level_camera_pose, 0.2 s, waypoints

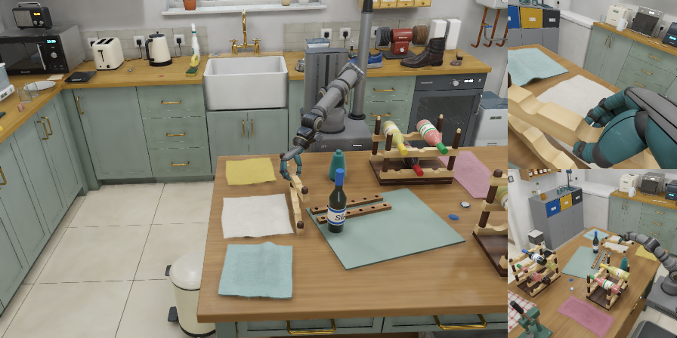R 114 794 1277, 12 86 -49, -97 0 -24, 18, tips 13 25 104, 19 55 105, 5 55 105. Base. Camera 908, -2 51 86, 100 4 0
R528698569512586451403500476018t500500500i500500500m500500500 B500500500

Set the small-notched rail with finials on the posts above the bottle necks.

R542689576520587455409500459003t501513496i499493498m500493497
